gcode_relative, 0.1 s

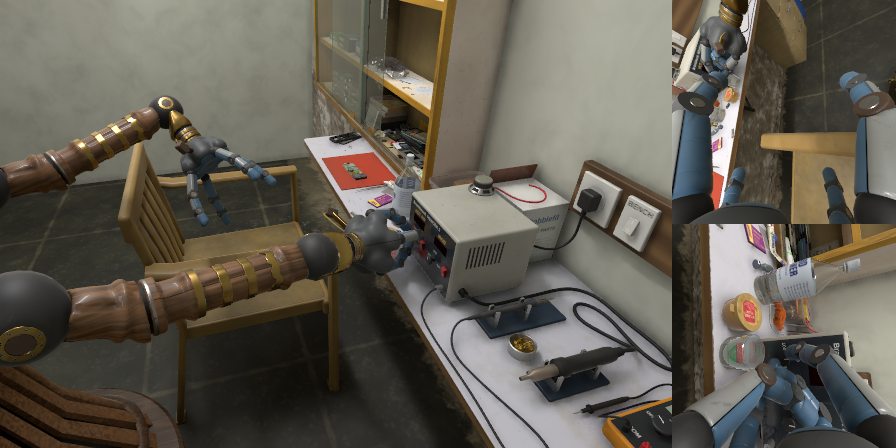R 867 47 73, 84 45 -31, 55 -68 49, 0, tips 0 35 115, 16 0 180, 0 -6 140, -17 -2 182. L 529 286 92, 49 -61 -62, -80 -60 -5, 195, tips 0 110 179, 110 0 179, 0 -110 179, -110 0 179. Camera 496 -652 609, 24 80 -55, 96 -29 0

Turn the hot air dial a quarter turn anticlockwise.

T1 G91 G1 X-0.4 Y0.6 Z-0.3 A-4.0 B0.0 C0.1 S0.0
